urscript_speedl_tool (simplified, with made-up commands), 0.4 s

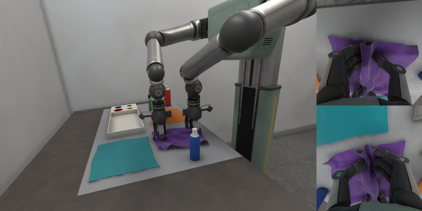R -16 378 688, 0 100 4, -10 -4 99, 20, tips 0 -17 142, 23 21 145, 0 20 145, -23 21 145. L 150 378 705, 0 100 4, 10 4 -99, 20, tips 0 17 142, 23 -23 146, 0 -20 145, -23 -20 145. Base. Camera 394, -2 30 95, 100 8 0

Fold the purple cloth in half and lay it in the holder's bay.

right: speedl(in_tool([-0.001, -0.001, 0.000, -0.03, -0.01, -0.01]), a=5)
right: rq_move(244)
right: set_thumb([0.000, 0.010, -0.002])
right: set_index([0.000, -0.009, 0.000])
right: set_middle([0.000, -0.009, 0.001])
right: set_ring([0.000, -0.008, 0.001])
left: speedl(in_tool([0.001, -0.001, 0.002, 0.04, 0.00, 0.00]), a=5)
left: rq_move(246)
left: set_thumb([0.000, -0.012, -0.002])
left: set_index([0.000, 0.010, -0.001])
left: set_middle([0.000, 0.009, 0.001])
left: set_ring([0.000, 0.010, -0.002])
set_base([0.000, 0.000, 0.000])
